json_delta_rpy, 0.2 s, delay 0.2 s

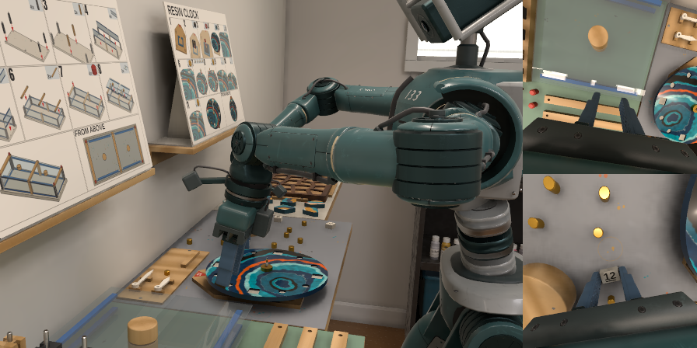R 485 -130 17, 0 0 -100, -21 98 0, 34. L 383 347 141, 20 -1 -98, -1 -100 0, 35. Base. Camera 149 1116 482, 23 -95 -22, -97 -24 2

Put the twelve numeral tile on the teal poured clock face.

{"right": {"grip": 0.15}}
